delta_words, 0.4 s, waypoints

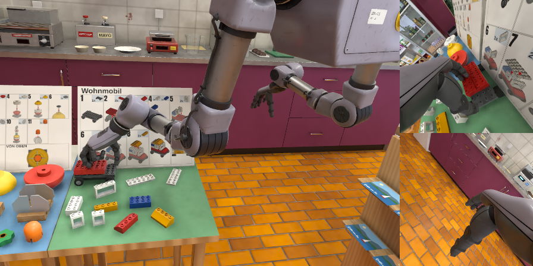R 315 448 1222, 0 100 0, -52 0 86, 96, tips 15 -12 123, 26 105 124, 5 106 125, -16 106 122, -40 102 103. L -284 525 827, 0 100 0, 99 0 17, 70, tips 15 -5 124, 24 -89 125, 5 -89 125, -11 -40 66, -27 -37 60. Base. Camera 597, 3 43 90, 100 -7 0

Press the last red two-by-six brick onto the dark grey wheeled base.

R right 0 L right 7 down 15 near 4 tipaway 0 close 1t500500500i500500500m500500500r500500500l500500500
